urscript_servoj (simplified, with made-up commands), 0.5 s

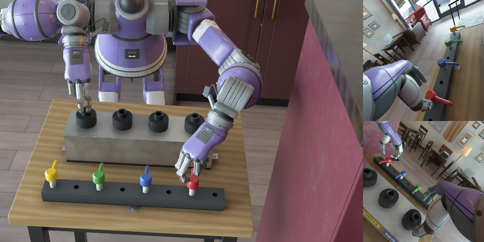R joints 144 52 -80 125 79 -91 69, 484 -134 1008, 0 0 -100, 100 6 0, 70, tips 15 4 124, 24 89 125, 6 89 125, -10 40 66. L joints 118 25 -52 55 80 -80 -28, 698 140 937, 0 0 -100, -63 78 -1, 46, tips 15 -17 124, 23 -77 125, 7 -77 125, -10 -40 66. Torso joints 285. Base. Camera 1550 -22 1789, -77 11 -63, 10 99 5
right: servoj([2.5189, 0.9005, -1.3988, 2.1807, 1.3784, -1.5895, 1.2116])
right: rq_move(68)
right: set_thumb([0.015, 0.004, 0.124])
right: set_index([0.024, 0.089, 0.125])
right: set_middle([0.006, 0.089, 0.125])
right: set_ring([-0.010, 0.040, 0.066])
left: servoj([2.0512, 0.4394, -0.8997, 0.9525, 1.3934, -1.4011, -0.4838])
left: rq_move(133)
left: set_thumb([0.015, -0.017, 0.124])
left: set_index([0.023, -0.077, 0.125])
left: set_middle([0.007, -0.077, 0.125])
left: set_ring([-0.010, -0.040, 0.066])
set_torso([0.285])
set_base([0.000, 0.000, 0.0000])

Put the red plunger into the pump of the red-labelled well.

right: rq_move(67)
left: servoj([1.9880, 0.4475, -0.8980, 0.9747, 1.3779, -1.3551, -0.4953])
left: rq_move(197)
left: set_thumb([0.015, -0.030, 0.124])
left: set_index([0.023, -0.065, 0.125])
left: set_middle([0.007, -0.064, 0.125])
left: set_ring([-0.010, -0.040, 0.067])
